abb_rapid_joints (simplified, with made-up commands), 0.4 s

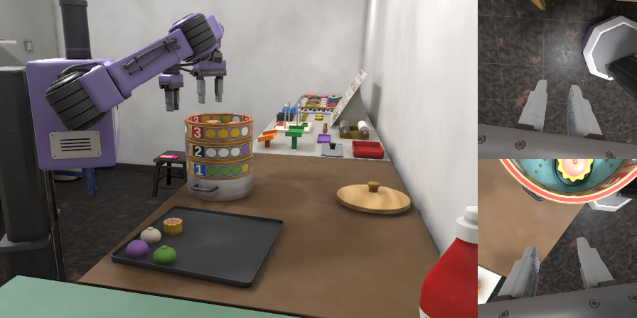R joints 118 -10 86 68 -25 -113 8, 416 152 1149, 0 0 -100, -96 -28 0, 50. L joints 133 104 71 134 38 149 -62, 316 390 1092, 0 0 -100, -57 -82 0, 28. Torso joints 785. Base. Camera 184 -1107 1303, 24 93 -27, 97 -25 0
T_ROB_R: MoveAbsJ [117.6,-9.6,86.5,68.4,-24.7,-113.1,8.5], v10, fine, tool0;
T_ROB_R: g_MoveTo 49.8;
T_ROB_L: MoveAbsJ [132.8,104.0,71.2,133.7,38.2,149.4,-62.4], v10, fine, tool0;
T_ROB_L: g_MoveTo 28.2;
Set_torso [784.8];
Set_base [0.0,0.0,0.0];

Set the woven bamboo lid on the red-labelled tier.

T_ROB_R: MoveAbsJ [117.7,-9.5,86.5,68.8,-24.7,-113.0,8.6], v300, fine, tool0;
T_ROB_L: MoveAbsJ [132.7,104.2,71.5,134.0,38.0,149.7,-62.7], v300, fine, tool0;
Set_base [32.9,3.6,13.2];
